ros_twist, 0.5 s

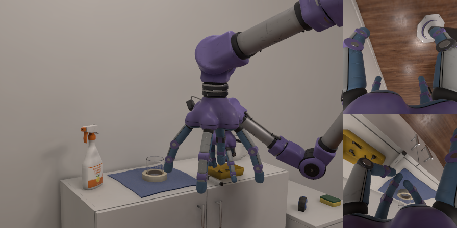R 597 -383 88, 21 -15 -96, 71 70 4, 34, tips 0 -27 163, 146 0 157, 0 27 163, -1 0 175. L 444 406 313, 0 0 -100, 0 -100 0, 195, tips 0 110 179, 110 0 179, 0 -110 179, -110 0 179. Camera 248 1355 618, 30 -94 -17, -95 -30 1

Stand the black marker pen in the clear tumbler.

right_twist: {linear: {x: -0.029, y: -0.003, z: -0.045}, angular: {x: -0.10, y: 0.00, z: 0.15}}
right_gripper: {position: 0.033}
right_thumb: {thumb_x: 0.000, thumb_y: 0.000, thumb_z: 0.000}
right_index: {index_x: 0.000, index_y: 0.000, index_z: 0.000}
right_middle: {middle_x: 0.000, middle_y: 0.000, middle_z: 0.000}
right_ring: {ring_x: 0.032, ring_y: 0.000, ring_z: -0.027}
left_twist: {linear: {x: 0.000, y: 0.000, z: 0.000}, angular: {x: 0.00, y: 0.00, z: 0.00}}
left_gripper: {position: 0.195}
left_thumb: {thumb_x: 0.000, thumb_y: 0.000, thumb_z: 0.000}
left_index: {index_x: 0.000, index_y: 0.000, index_z: 0.000}
left_middle: {middle_x: 0.000, middle_y: 0.000, middle_z: 0.000}
left_ring: {ring_x: 0.000, ring_y: 0.000, ring_z: 0.000}
